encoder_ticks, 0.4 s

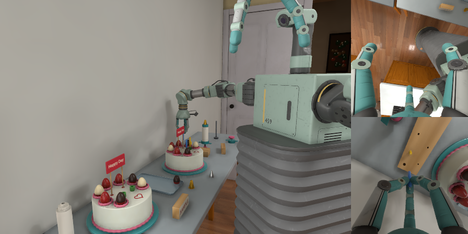R joints 89 103 -101 63 -113 95 60, 175 -782 149, 0 0 -100, 64 77 0, 4, tips 0 -9 146, 9 5 146, -9 6 147. L joints 149 39 -108 88 -104 147 -99, 382 244 582, 0 0 -100, 0 -100 0, 142, tips 0 82 147, 71 -41 147, -71 -41 147. Torso joints 454. Base. Camera 667 632 522, -29 -94 -18, -95 30 -2
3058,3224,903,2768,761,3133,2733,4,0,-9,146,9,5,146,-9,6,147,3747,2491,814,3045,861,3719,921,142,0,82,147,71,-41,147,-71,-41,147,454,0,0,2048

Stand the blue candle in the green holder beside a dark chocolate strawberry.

3018,3235,1078,3005,631,3298,2847,0,0,4,139,-6,-4,136,8,-5,136,3746,2491,815,3046,861,3718,922,142,0,82,147,71,-41,147,-71,-41,147,454,0,0,2048
